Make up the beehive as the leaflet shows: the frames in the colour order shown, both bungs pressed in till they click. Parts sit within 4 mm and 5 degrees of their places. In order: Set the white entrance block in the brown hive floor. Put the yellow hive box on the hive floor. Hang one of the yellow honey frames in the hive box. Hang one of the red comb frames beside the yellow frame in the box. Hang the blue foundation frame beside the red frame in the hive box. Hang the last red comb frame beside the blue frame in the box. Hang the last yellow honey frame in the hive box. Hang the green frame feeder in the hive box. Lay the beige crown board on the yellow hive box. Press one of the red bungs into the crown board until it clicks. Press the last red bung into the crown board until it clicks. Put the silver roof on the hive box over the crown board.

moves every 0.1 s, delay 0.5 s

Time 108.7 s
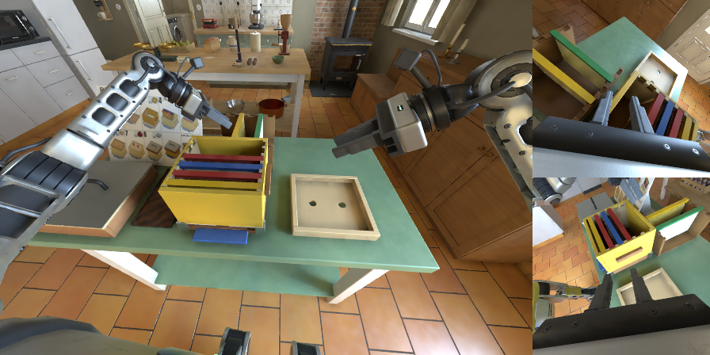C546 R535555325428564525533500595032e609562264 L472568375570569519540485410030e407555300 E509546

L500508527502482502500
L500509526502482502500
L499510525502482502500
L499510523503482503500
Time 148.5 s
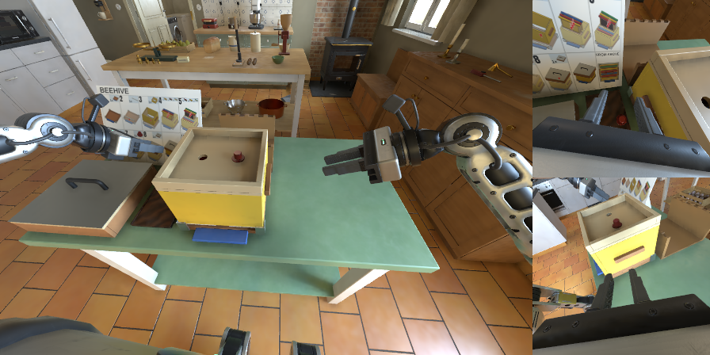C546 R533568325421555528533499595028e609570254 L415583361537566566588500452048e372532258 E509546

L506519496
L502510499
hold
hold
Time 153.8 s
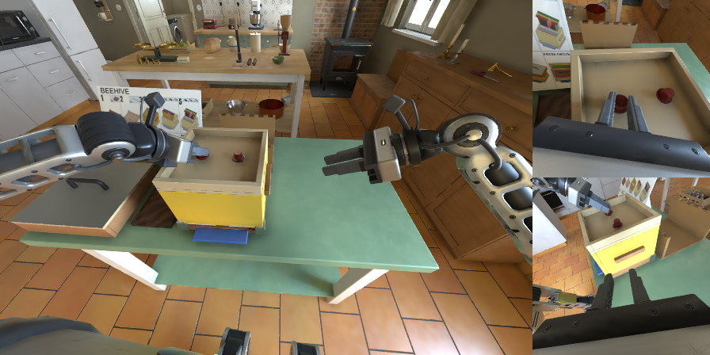C546 R533568325421555528533499595028e609571255 L456574348534564569590500456021e378545270 E509546

L500503500
L500500500
L500499499
hold
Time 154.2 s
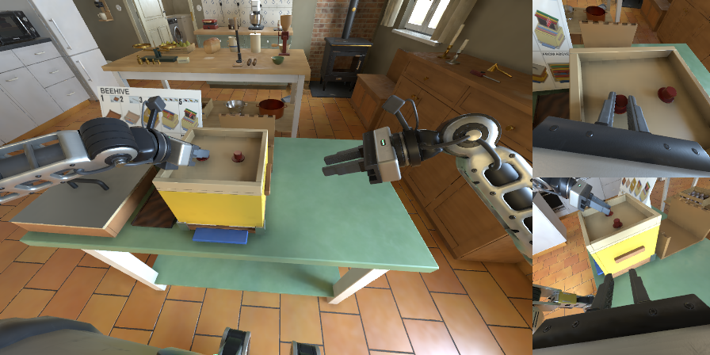C546 R533568325421554528533499595028e609571255 L456576348534563569590500455021e377545270 E509546

hold
hold
L500499500500500500513
hold
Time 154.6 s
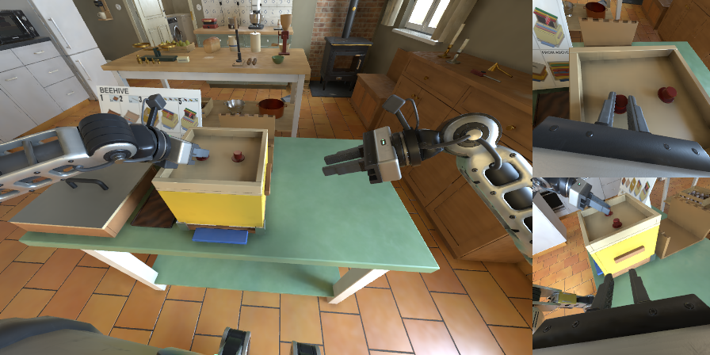C546 R533568325421555528533499595028e609570254 L456576348534565568590500456021e378545270 E509546

L500500500
hold
L500499500
L500489500
L498479500500500501500
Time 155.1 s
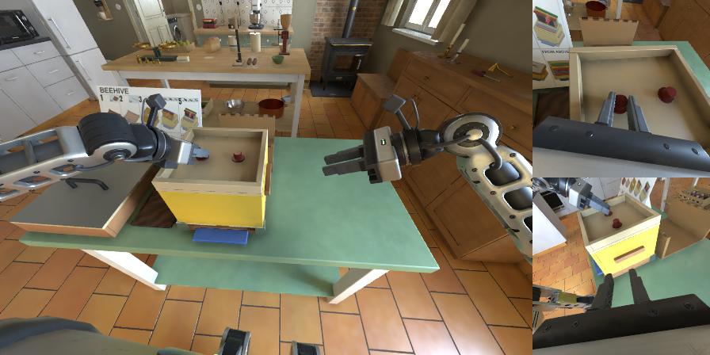C546 R533568325421555528533499595028e609570254 L456575348534565568590500456034e378545270 E509546

L490474502501502503500
L480474505502504505500
L466480508503507508500
L457488509504509511500
L451497509505510513500
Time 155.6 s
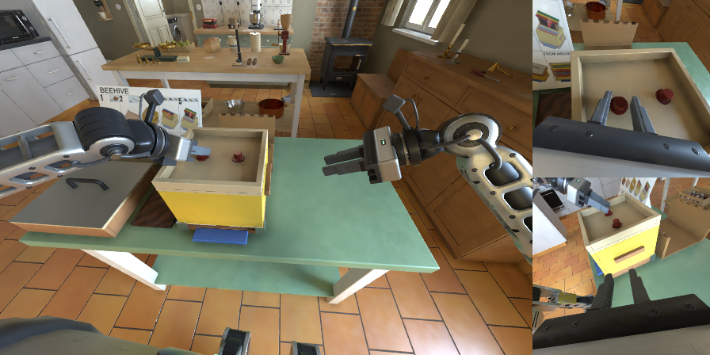C546 R533568325421555528533499595028e609570254 L456572348533566568590500456034e378545271 E509546

L450505508505510514500
L449511507504510514500
L450515505504510515500
L450517502505510515500
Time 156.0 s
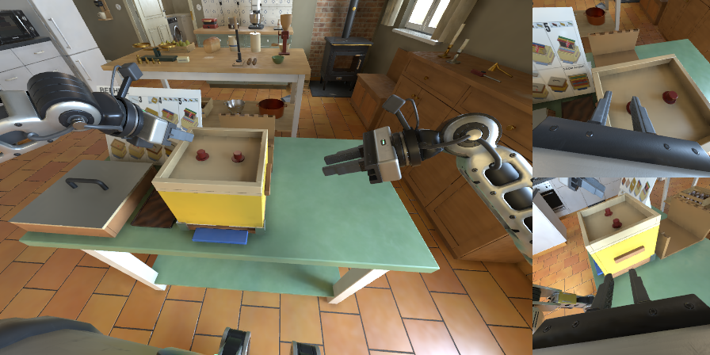C546 R533568325421555528533499595028e609570254 L445562350532566567585510449034e375538266 E509546

L451519500505510515500
L451521498504510515500
L452522497504510515500
L453523495504509515500
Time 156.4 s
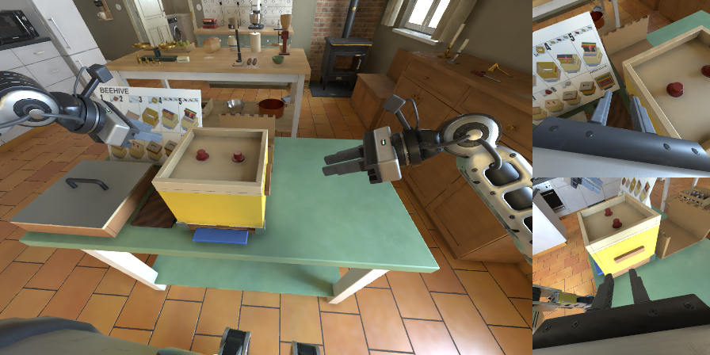C546 R533568325421555528533499595028e609570254 L423565354529568567573530438034e372527255 E509546

L453523493504509516500
L453523490504509516500
L454523488504509516500
L454522487505509516500
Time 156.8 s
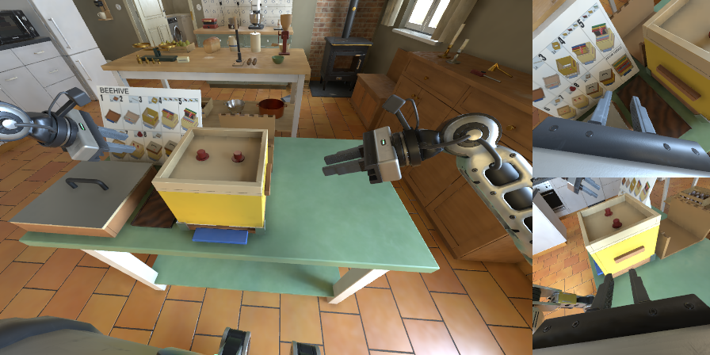C546 R533568325421555528533499595028e609570254 L401574354523569568554549432034e371520248 E509546

L455521486504509516500
L457520484504508515500
L461519484504507514500
L468516486503506512500
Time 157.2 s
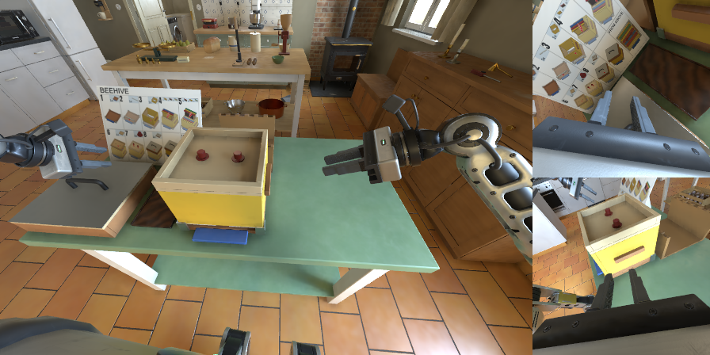C546 R533568325421555528533499595028e609570254 L381584350517570570532563429034e371518245 E509546

L476513489502505510500
L486510496501503506500
L494508503500501503500
hold
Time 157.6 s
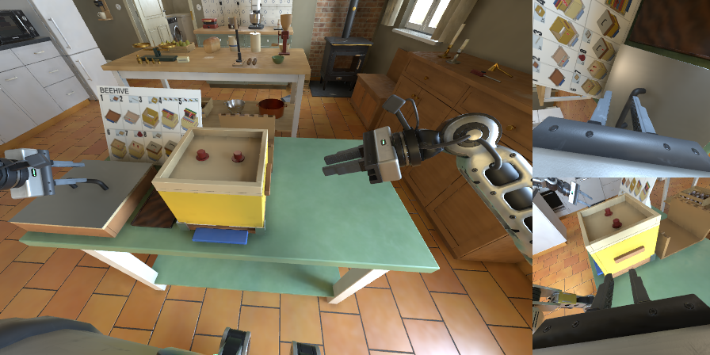C546 R533568325421555528533499595028e609570254 L361593344510568573508572432034e371522242 E509546

L500501502
hold
hold
L500504505
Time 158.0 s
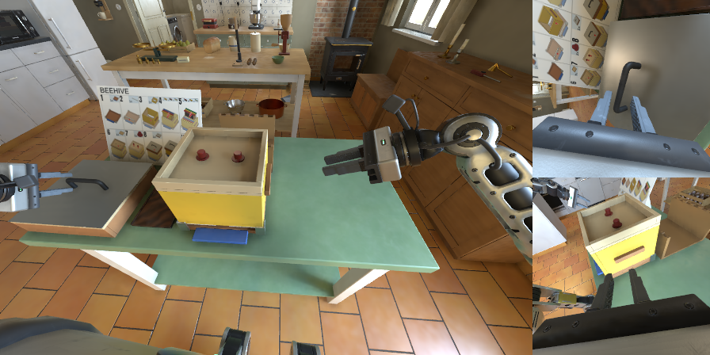C546 R533568325421555528533499595028e609570254 L352598341506567574495575434034e370526240 E509546

L500508511
L501512515
L501514515
L501513514
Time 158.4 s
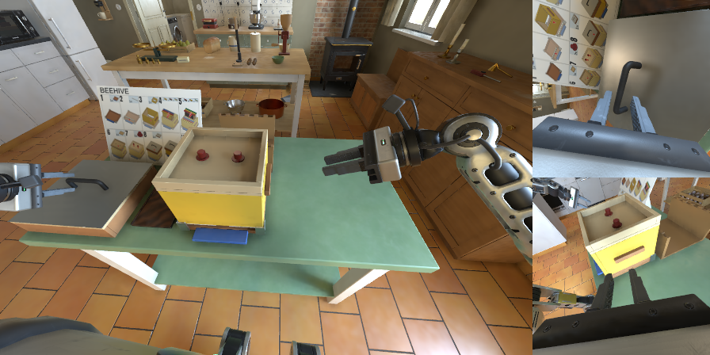C546 R533568325421555528533499595028e609570254 L352599341506567574495574433034e370527241 E509546

L500511513
L500507508
hold
hold
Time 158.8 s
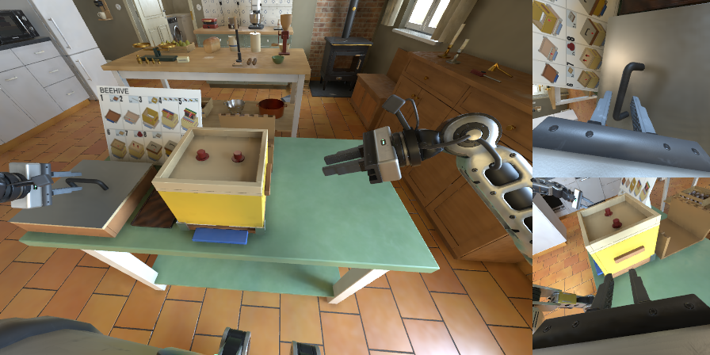C546 R533568325421555528533499595028e609570254 L353603346506567574495574433034e370529246 E509546

L500500499500500500466
hold
L500500500
hold
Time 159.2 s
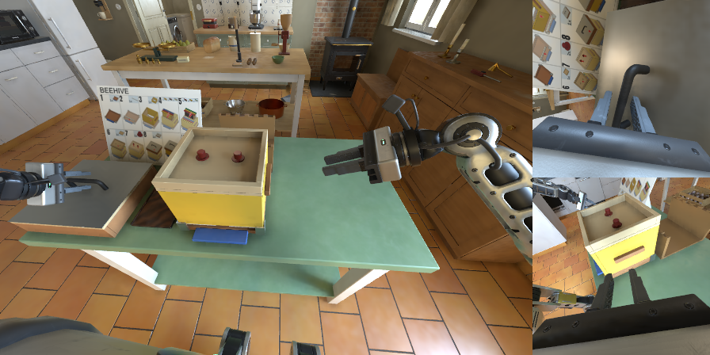C546 R533568325421555528533499595028e609570254 L353607351506567574495574433034e371532252 E509546

hold
hold
L500498501
L501490502
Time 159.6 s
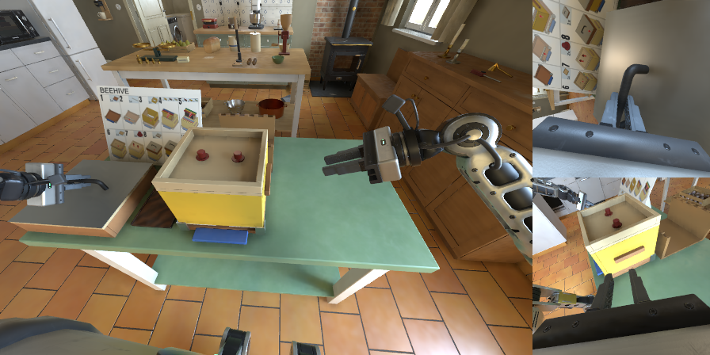C546 R533568325421555528533499595028e609570254 L353607350506567574495574433014e371532252 E509546

L502479504
L506465510
L512456514
L519451518
L523450519
L526450517
L528451515
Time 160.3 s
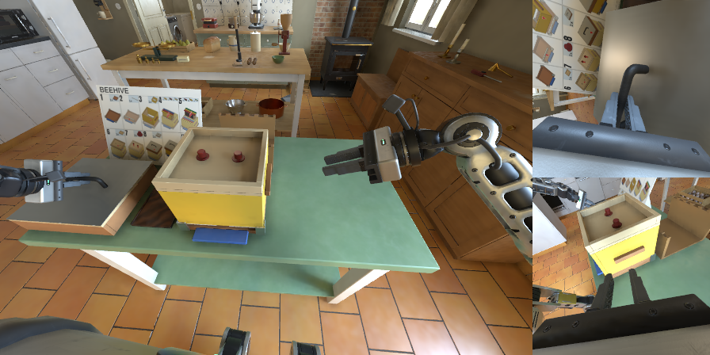C546 R533568325421555528533499595028e609570254 L354605351506568573494574433014e371531251 E509546

L532452512502500499500
L536454510
L539457507
L541460504501500500500
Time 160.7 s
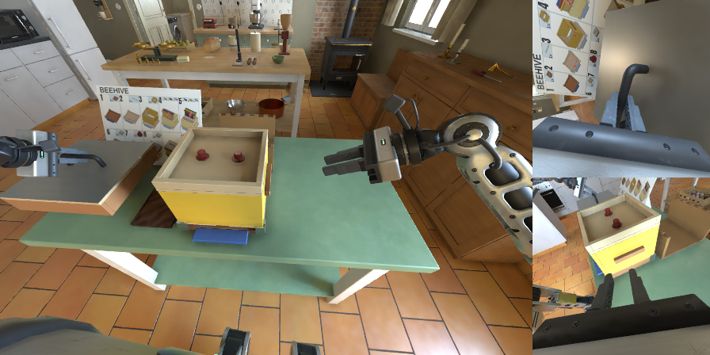C546 R533568325421555528533499595028e609570254 L359587357506568573494573432014e371528250 E509546

L544463501
L546465498
L548469496
L549473494
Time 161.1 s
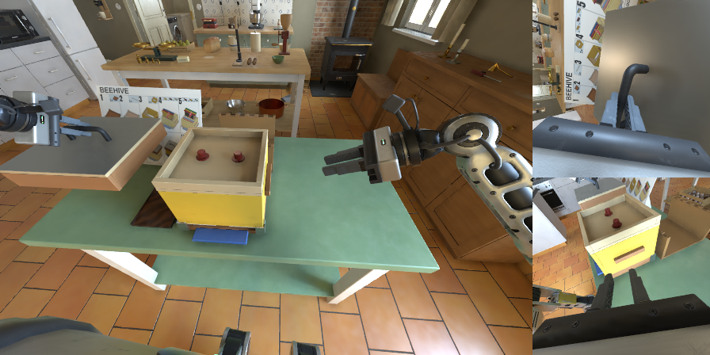C546 R533568325421555528533499595028e609570254 L374566364505567574495574433014e371528251 E509546

L551477491
Re500499500 L552480490e506498520
L553484489e508496523
L553487488e510497526
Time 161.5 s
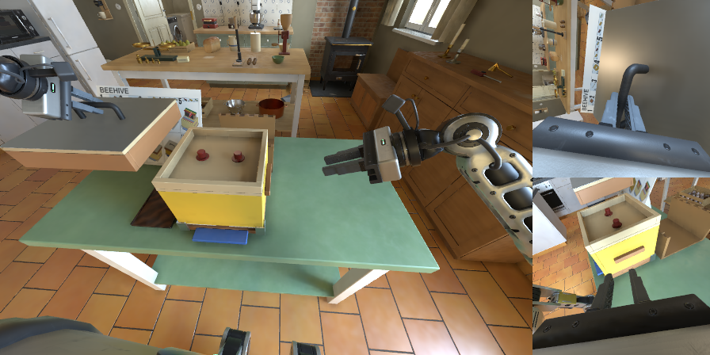C546 R533568325421555528533499595028e609570254 L393550364505567574495574433014e372528256 E509546

L554493486e512498528
L554495486
L554499486
L553503486501500500500
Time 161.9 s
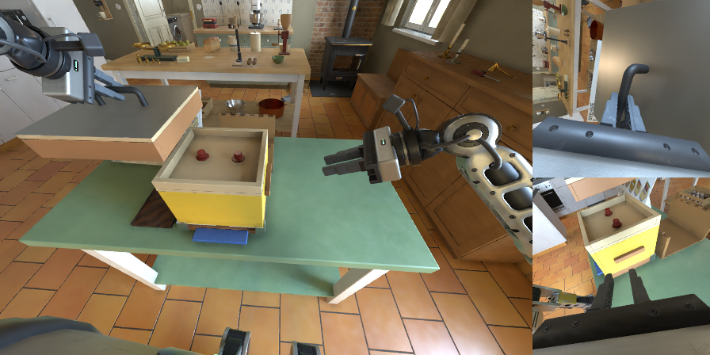C546 R533568325421555528533499595028e609570254 L414541361505567574496574433014e374529264 E509546

L550507487
L545510489
L537513492
L528514494
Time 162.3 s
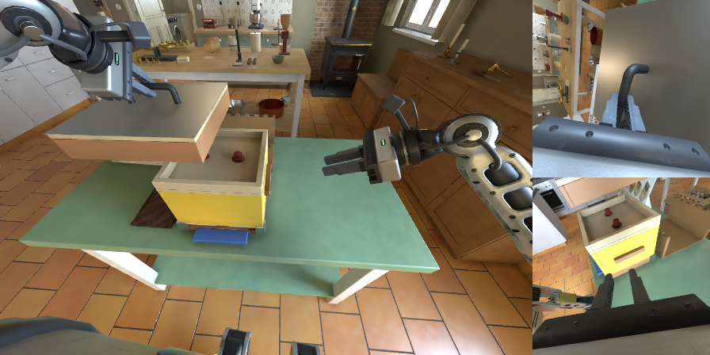C546 R533568325421555528533499595028e609570254 L435538356505567574496574433014e380528277 E509546

L516513496
L507511497e502503502
L502506498e498500499
hold
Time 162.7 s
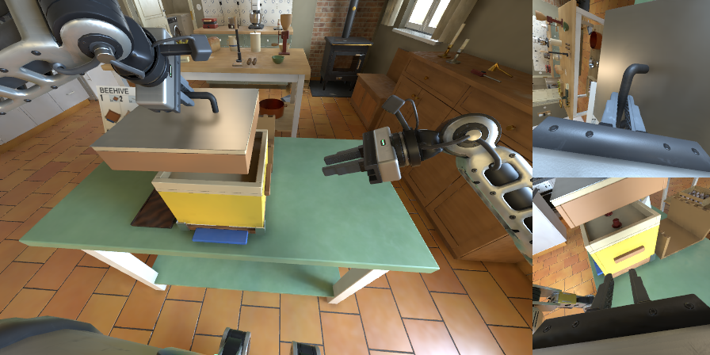C546 R533568325421555528533499595028e609570254 L459541350504566575496575434014e391528293 E509546

L500497499500500500500
hold
hold
L499501499
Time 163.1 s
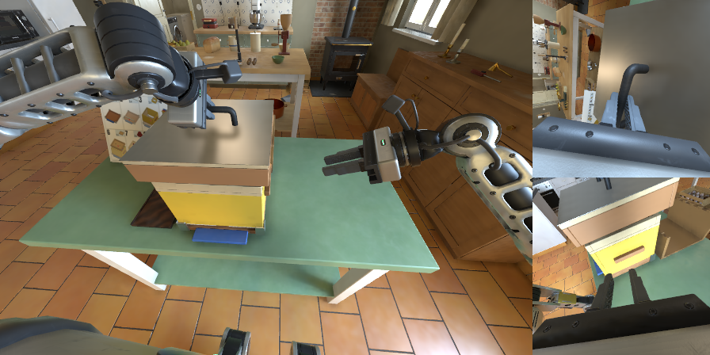C546 R533568325421555528533499595028e609570254 L468548349505566575496575434014e396530297 E509546

L499505498499500501500
L499508498
L501509498
L500514499
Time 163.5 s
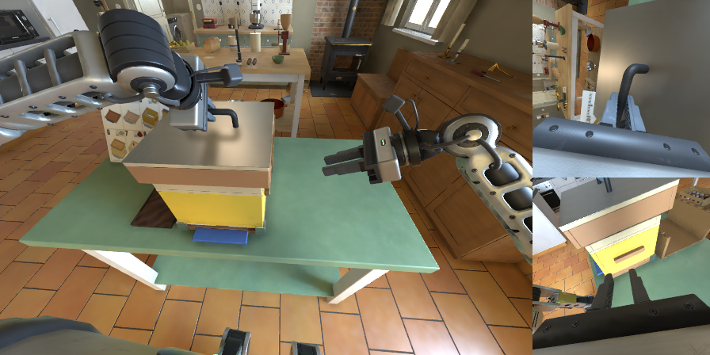C546 R533568325421555528533499595028e609570254 L468549349505567574496574433014e396530297 E509546

L500519499
L500519499
L501517498
L500512498
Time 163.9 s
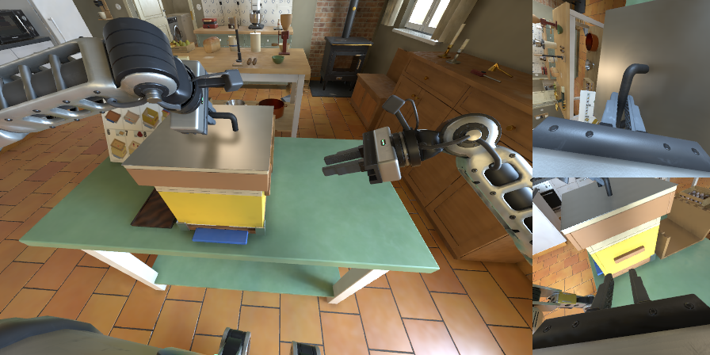C546 R533568325421555528533499595028e609570254 L467551348504568573495573432014e396531297 E509546

L500509498
L500503499
hold
hold
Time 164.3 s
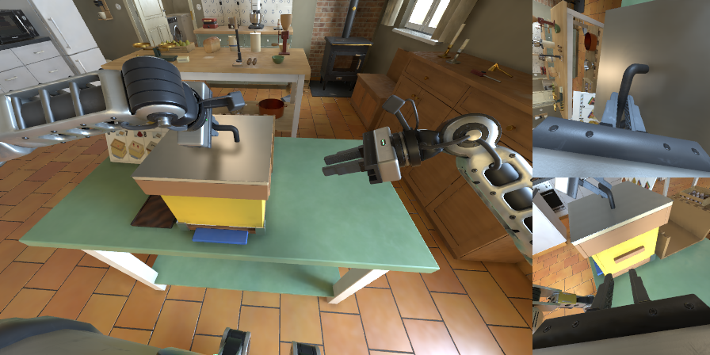C546 R533568325421555528533499595028e609570254 L467558348504568574495574433014e395534296 E509546

L500498499
L500500500500500500520
hold
hold
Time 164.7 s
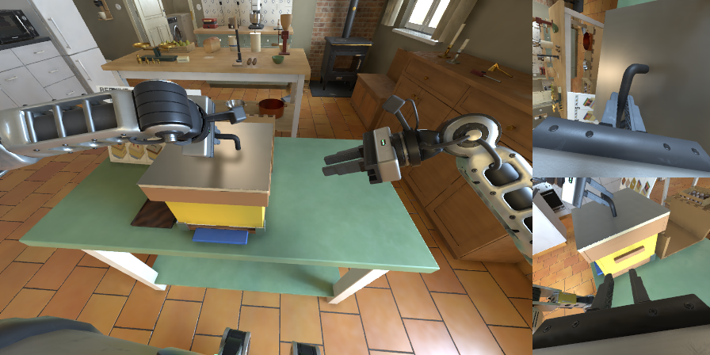C546 R533568325421555528533499595028e609570254 L468564348504568574495574433014e395537296 E509546

hold
L500500498
L499495493
L499487486500500500504
L499479478
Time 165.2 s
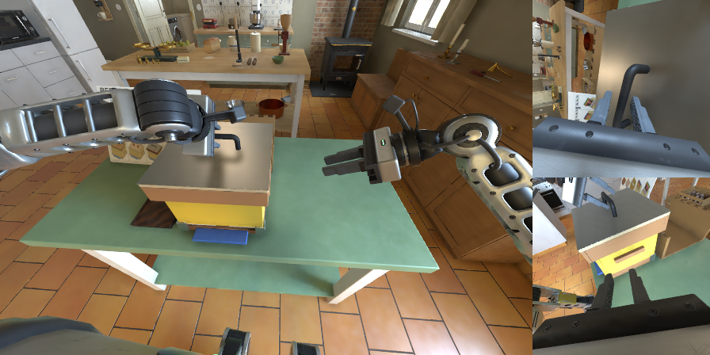C546 R533568325421555528533499595028e609570254 L468564349504567574495574433034e395537296 E509546

L499472474500500500512
L500467474
L501465476
L500469478e506478503
L499476480e503477500
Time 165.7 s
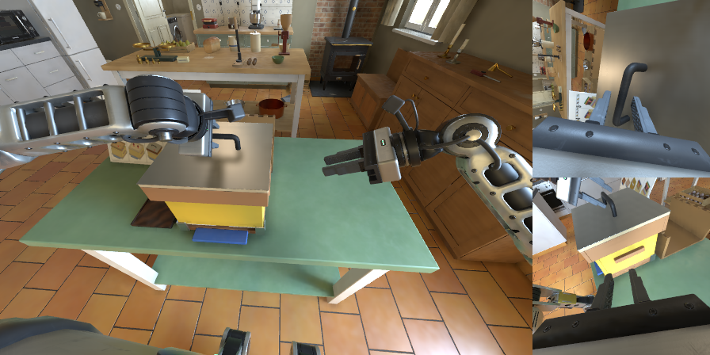C546 R533568325421555528533499595028e609570254 L467561345504568574495574433038e394535296 E509546

L498485484e501483498
L498493488e500488497
L498498493
hold
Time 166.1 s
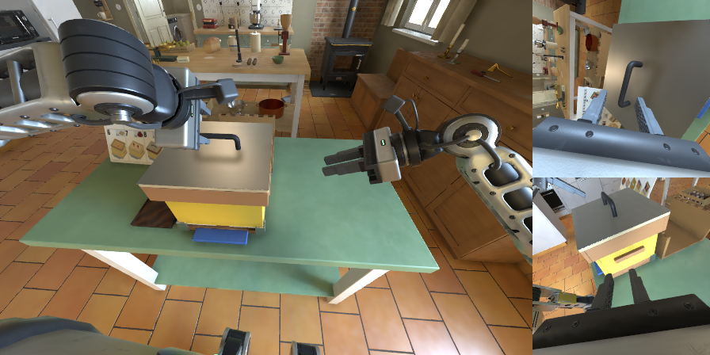C546 R533568325421555528533499595028e609570254 L467549336504567574495574433050e395529297 E509546

hold
hold
hold
hold
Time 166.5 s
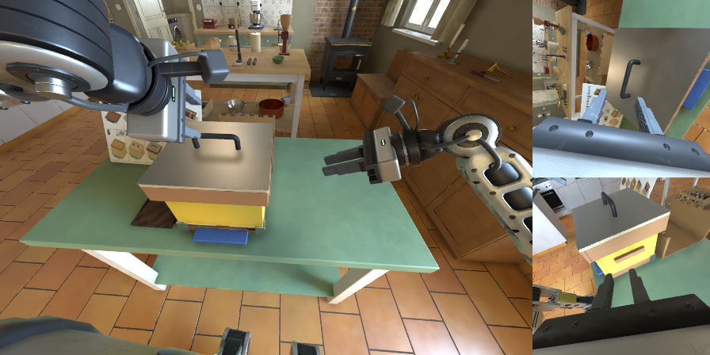C546 R533568325421555528533499595028e609570254 L466540327504567574495574433050e395521296 E509546

hold
hold
hold
hold
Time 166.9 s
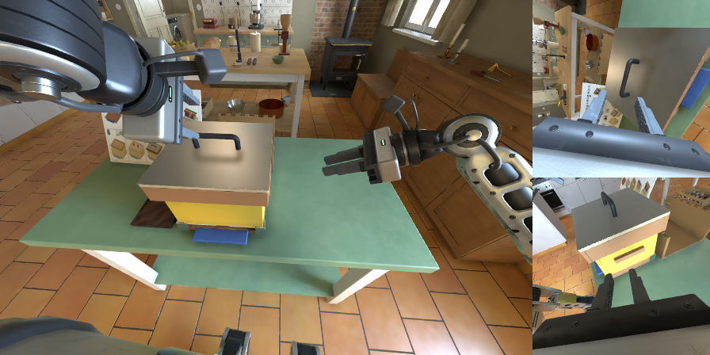C546 R533568325421555528533499595028e609570254 L466540326504567574495574433050e395521296 E509546

hold
hold
hold
hold
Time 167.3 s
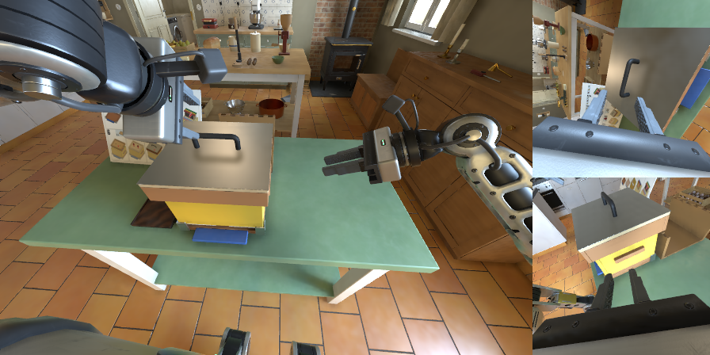C546 R533568325421555528533499595028e609570254 L466540326504568574495574433050e395521296 E509546

done
